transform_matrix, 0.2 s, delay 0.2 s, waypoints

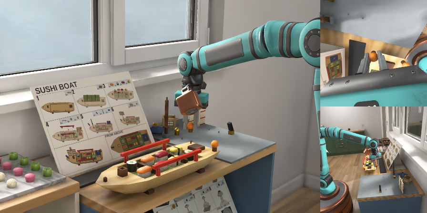R 725 -59 102, 0 0 -100, -83 -56 0, 23. Camera -448 1062 596, 74 -62 -25, -64 -77 2
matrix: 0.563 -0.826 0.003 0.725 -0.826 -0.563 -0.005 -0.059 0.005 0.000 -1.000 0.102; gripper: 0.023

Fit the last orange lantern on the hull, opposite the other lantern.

matrix: 0.580 -0.815 -0.003 0.699 -0.815 -0.580 0.002 -0.037 -0.003 0.001 -1.000 0.094; gripper: 0.017
